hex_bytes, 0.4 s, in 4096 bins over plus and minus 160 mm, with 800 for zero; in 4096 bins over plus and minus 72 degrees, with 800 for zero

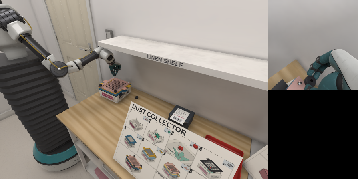R -172 508 1011, 0 100 1, 32 -1 95, 17, tips 16 33 123, 24 64 125, 6 65 125, -10 43 56, -22 42 51. Base. Camera 647, -1 55 83, 100 1 0

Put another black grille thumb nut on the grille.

80F7FE8068018027F9FB3800800800800800800800800800800800800800800800800800800
